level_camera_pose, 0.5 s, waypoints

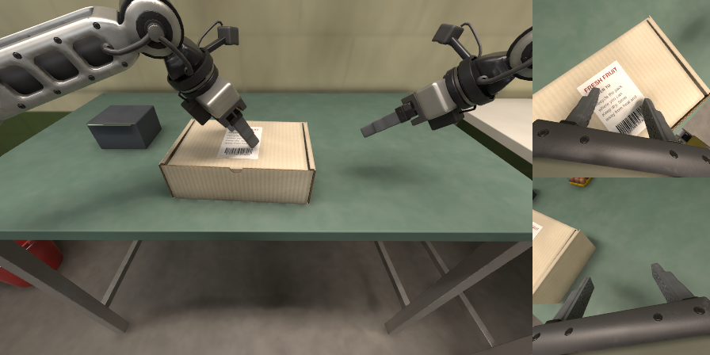R 232 200 390, -44 73 53, 80 4 60, 88. L -49 206 369, 40 86 32, 61 2 -80, 64. Base. Head 0 41. Camera 311, 0 66 75, 100 0 0
R558550347456573553580504560088 L488551342540586532561502420064 B500500500 E500500

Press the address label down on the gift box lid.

L488554339540586532561502421064
